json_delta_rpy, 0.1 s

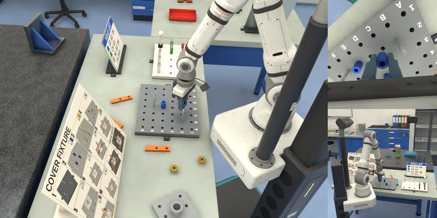R 290 262 926, 0 -1 -100, -54 84 -1, 21. Base. Camera -497 772 1816, 63 -34 -70, -44 -90 4

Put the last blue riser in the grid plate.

{"arm": {"position": {"x": -0.7, "y": 0.3, "z": -4.6}, "rotation": {"roll": -0.2, "pitch": 0.1, "yaw": -0.1}, "grip": 0.10}}
